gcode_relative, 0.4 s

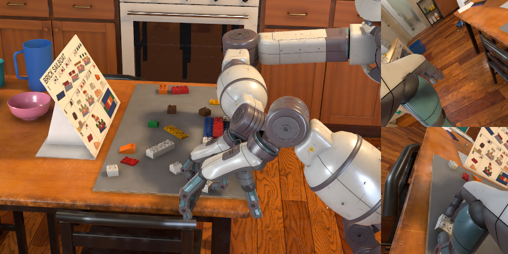R 668 169 15, 0 1 -100, 93 -37 0, 22, tips 24 29 133, 25 88 135, 9 54 92. L 621 594 229, 0 0 -100, -100 0 0, 119, tips 21 13 152, 30 -130 154, 6 -130 154. Base. Camera 632 1672 969, 5 -89 -45, -100 -6 1

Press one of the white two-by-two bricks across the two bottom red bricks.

T1 G91 G1 X0.0 Y0.0 Z0.0 A0.0 B0.0 C0.0 S14.0
T1 M100 (thumb) 0.0 1.1 0.0
T1 M100 (index) 0.9 -5.4 0.5
